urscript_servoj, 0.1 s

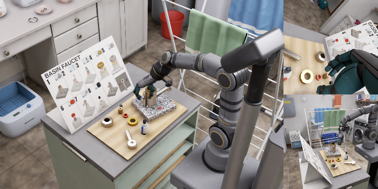R joints 9 -2 0 117 39 47 -74, 446 30 171, 0 -1 -100, 74 67 -1, 30, tips 13 18 105, 21 61 106, 6 61 105. Torso joints 536. Base. Camera -319 912 1212, 50 -56 -66, -75 -66 0
servoj([0.1612, -0.0369, 0.0085, 2.0421, 0.6773, 0.8218, -1.2884])
rq_move(159)
set_thumb([0.013, 0.018, 0.105])
set_index([0.021, 0.061, 0.106])
set_middle([0.006, 0.061, 0.105])
set_torso([0.536])
set_base([0.000, 0.000, 0.0000])

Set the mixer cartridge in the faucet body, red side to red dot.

servoj([0.1260, 0.0363, 0.0294, 2.1212, 0.7928, 0.9388, -1.7444])
rq_move(158)
set_thumb([0.012, 0.017, 0.105])
set_index([0.020, 0.061, 0.105])
set_base([0.000, 0.000, -0.0001])
